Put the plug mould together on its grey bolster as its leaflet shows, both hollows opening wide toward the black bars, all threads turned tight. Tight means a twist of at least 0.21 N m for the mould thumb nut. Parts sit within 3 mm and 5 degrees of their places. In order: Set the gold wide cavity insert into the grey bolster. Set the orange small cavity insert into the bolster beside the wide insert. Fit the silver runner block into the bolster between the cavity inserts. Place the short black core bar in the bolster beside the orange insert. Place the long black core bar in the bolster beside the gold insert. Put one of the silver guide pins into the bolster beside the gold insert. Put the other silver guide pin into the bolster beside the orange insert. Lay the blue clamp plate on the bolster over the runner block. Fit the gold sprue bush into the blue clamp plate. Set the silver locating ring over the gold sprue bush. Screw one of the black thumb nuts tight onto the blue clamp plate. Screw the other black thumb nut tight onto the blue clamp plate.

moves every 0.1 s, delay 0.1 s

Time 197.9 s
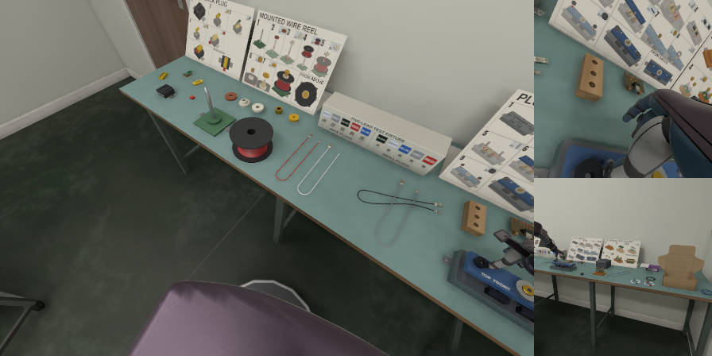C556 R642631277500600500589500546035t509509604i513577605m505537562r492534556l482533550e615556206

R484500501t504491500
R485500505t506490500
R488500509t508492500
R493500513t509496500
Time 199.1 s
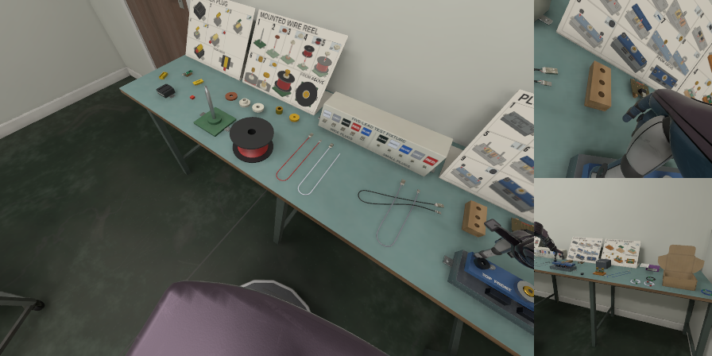C556 R643631283500600500589500546042t518502605i513577605m505537562r492534556l482533550e616556211

R502501482t492501499
R492501484t492498499
R485500489t493495499
R483500495t496492499
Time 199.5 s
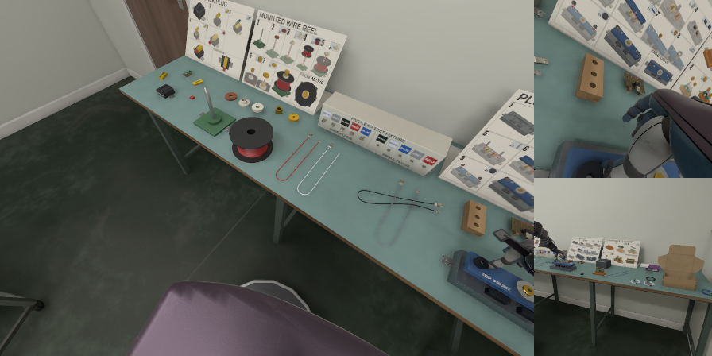C556 R642631277500600500589500546035t508509604i513577605m505537562r492534556l482533550e615555206

R484500500t500490499
R486500505t503491500
R489500508t506494500
R494500511t507498500
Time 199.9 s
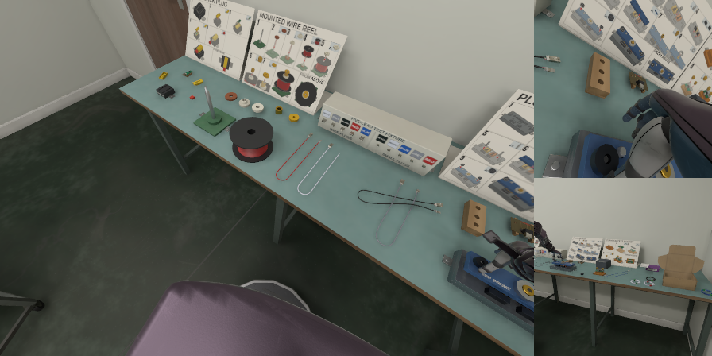C556 R637631279500600500589500546047t507497603i513577605m505537562r492534556l482533550e615556207

R498500511t507501501
R503499511t505502501
R507499510t504504501
R509500506t502506501
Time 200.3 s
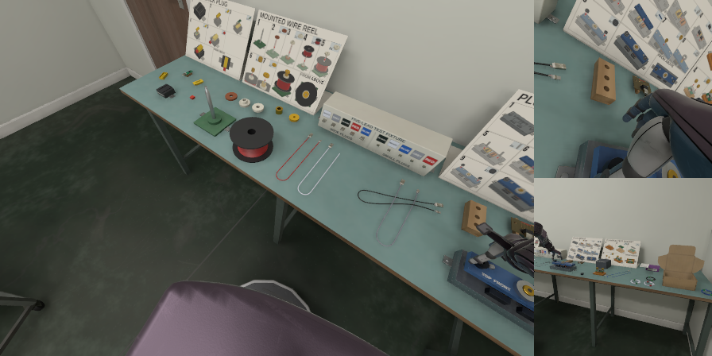C556 R638631283500600500589500546049t515496604i513577605m505537562r492534556l482533550e616557210

R511500502t500507501
R514500497t498507501
R513500493t496505500
R508500486
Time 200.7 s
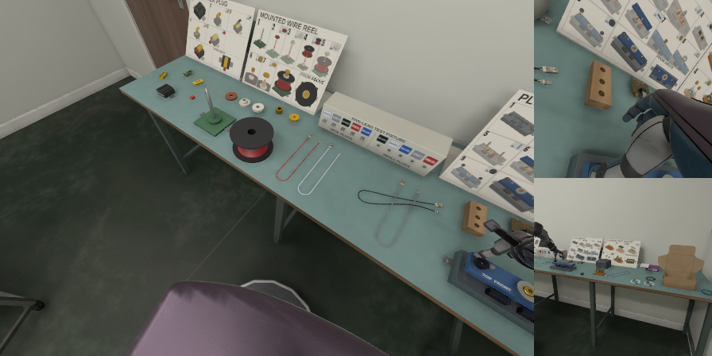C556 R643631282500600500589500546042t519503605i513577605m505537562r492534556l482533550e616557210

R501500483t493502500
R493500484t492499499
R489501488t492494499
R490501493t493490499
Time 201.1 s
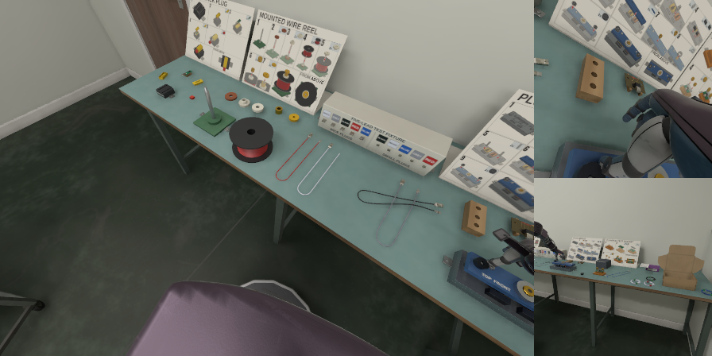C556 R643631277500600500589500546032t512513604i513577605m505537562r492534556l482533550e615556206

Rt497488499
Rt500489499
Rt503491499
R498500500t504493500
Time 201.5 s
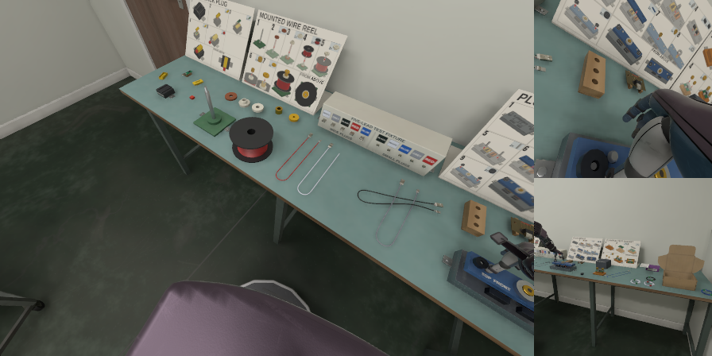C556 R642631277500600500589500546042t507502603i513577605m505537562r492534556l482533550e615556206

Rt506496500
R494500500t506499500
R489500501t506502501
R487500503t506503501
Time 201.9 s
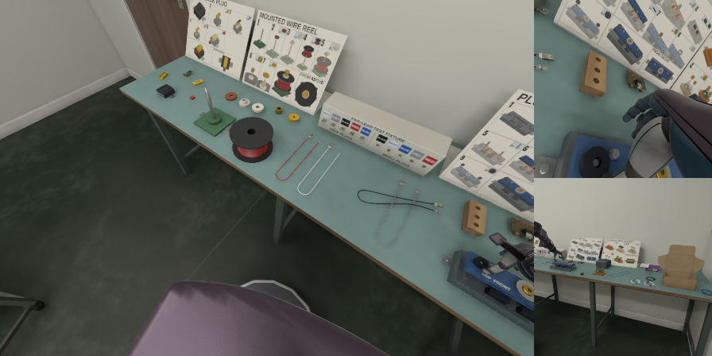C556 R640631277500600500589500546046t510499603i513577605m505537562r492534556l482533550e615556206

R488500507t506504501
R491500511t506504500
R495500514t506505500
R501499514t505506500
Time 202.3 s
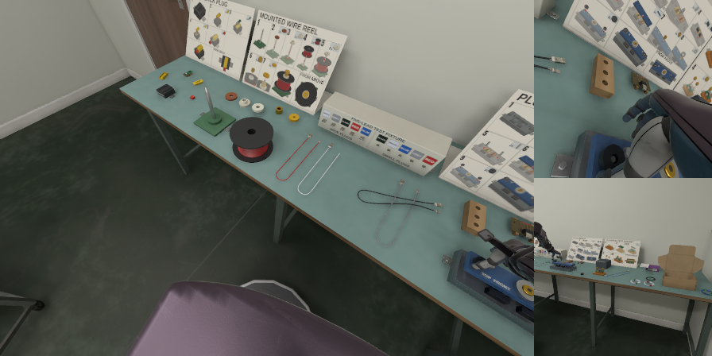C556 R636632280500600500588500547044t513500604i513577605m505537562r492534556l482533550e616557208

R506499513
R510500508t502504500
R512500504t501503501
R513499499t498500501
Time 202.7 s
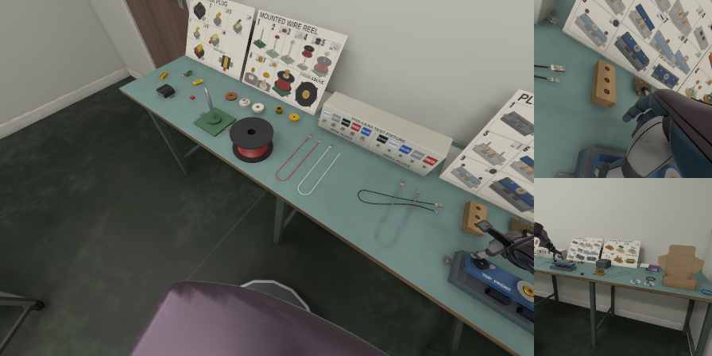C556 R640632283500600500589500546039t518506604i513577605m505537562r492534556l482533550e616557211

R513499495t497497501
R509499489t495496500
R504500485t494496500
R496500484t492495500
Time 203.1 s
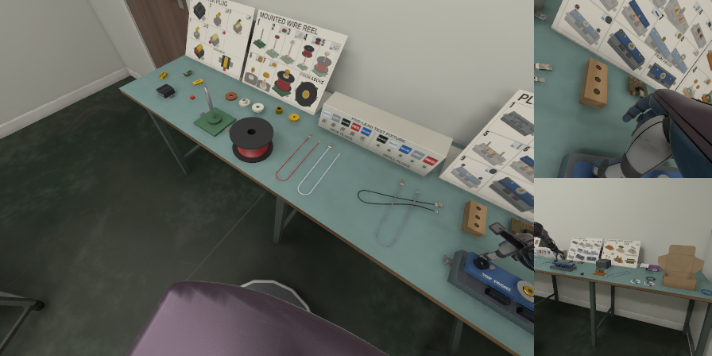C556 R644631280500600501589500546037t520507605i513577605m505537562r492534556l482533550e616557208

R490501484t490492499
R490501487t488488498
Rt487481498
R494502494t486476497
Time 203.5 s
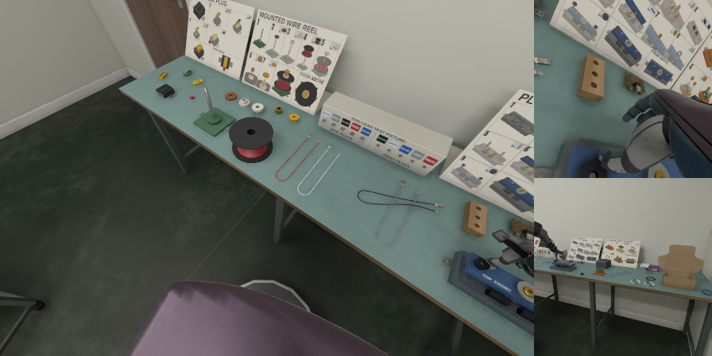C556 R642631277500600501589500546027t517518604i513577605m505537562r492534556l482533550e615556205

Rt487472497
Rt488470495
Rt498483496
R499498501t506511502i500490500
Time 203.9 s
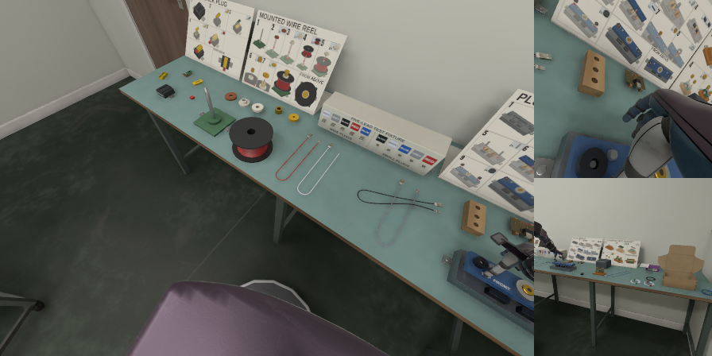C556 R642631277500600500589500546055t504489601i513577605m505537562r492534556l482533550e615556206

R502493500t508519504i500487500
R500490499500493500500t507518503
R490492498500476500500t504512501
R482495498500461500500t502509500
